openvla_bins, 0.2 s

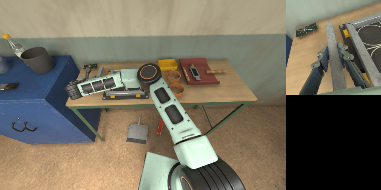R -313 -116 796, -1 -35 94, 100 0 1, 24. Base. Camera 1453, 0 -61 -79

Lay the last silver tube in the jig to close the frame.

160 122 122 128 128 128 28 128 128 128
